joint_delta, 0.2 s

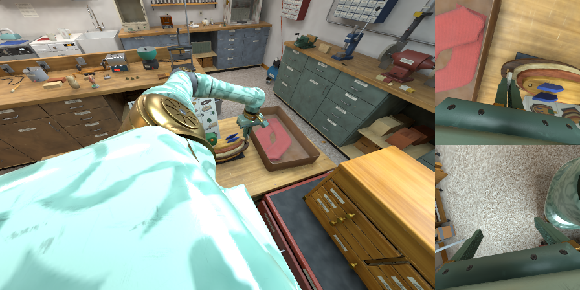R joints -39 0 8 104 19 -101 36, 16 -340 735, -37 -26 -89, 9 94 -31, 110. L joints 49 76 -65 87 105 -86 -57, 390 521 960, -1 1 -100, -100 4 1, 5. Torso joints 448. Base. Head 69 48. Camera 62 74 1483, 24 62 -75, 93 -36 0

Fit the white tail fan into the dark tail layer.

L495496499495496508495495 B500500500
